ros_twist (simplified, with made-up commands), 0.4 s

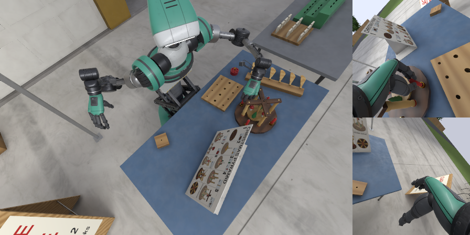R 111 -508 1075, 0 0 -100, 67 -74 0, 96, tips 15 -12 123, 21 106 124, 4 106 125, -13 107 122, -28 104 102. L 500 148 872, -2 0 -100, -27 96 1, 5, tips 15 -35 124, 24 -54 126, 6 -57 125, -10 -43 56, -22 -41 51. Base. Camera 686 -471 1744, -41 24 -88, 70 70 -13

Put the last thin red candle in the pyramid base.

right_twist: {linear: {x: 0.000, y: 0.000, z: 0.000}, angular: {x: 0.00, y: 0.00, z: 0.00}}
right_gripper: {position: 0.096}
right_thumb: {thumb_x: 0.000, thumb_y: 0.000, thumb_z: 0.000}
right_index: {index_x: 0.000, index_y: 0.000, index_z: 0.000}
right_middle: {middle_x: 0.000, middle_y: 0.000, middle_z: 0.000}
right_ring: {ring_x: 0.000, ring_y: 0.000, ring_z: 0.000}
right_little: {little_x: 0.000, little_y: 0.000, little_z: 0.000}
left_twist: {linear: {x: 0.002, y: 0.000, z: -0.005}, angular: {x: -0.01, y: -0.01, z: 0.00}}
left_gripper: {position: 0.000}
left_thumb: {thumb_x: 0.000, thumb_y: 0.000, thumb_z: 0.000}
left_index: {index_x: 0.000, index_y: 0.000, index_z: 0.000}
left_middle: {middle_x: 0.000, middle_y: 0.000, middle_z: 0.000}
left_ring: {ring_x: 0.000, ring_y: 0.000, ring_z: 0.000}
left_little: {little_x: 0.000, little_y: 0.000, little_z: 0.000}
cmd_vel: {linear: {x: 0.000, y: 0.000}, angular: {z: 0.000}}
